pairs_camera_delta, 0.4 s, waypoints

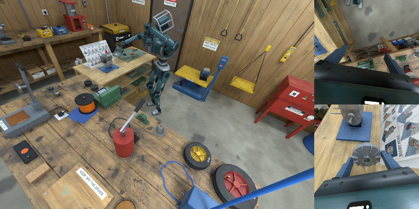R -622 -762 2021, -44 90 -7, -90 -44 7, 81. L -109 -557 1327, -12 71 69, 42 67 -61, 110. Base. Camera 1887, 12 -71 -69

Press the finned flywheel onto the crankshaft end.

R: position x=+2 y=+111 z=-87 rotation rx=-27.4 ry=+3.7 rz=+8.3 grip=-11 | L: position x=+0 y=+0 z=+0 | base forward=+0 left=+0 turn_left=+0.0
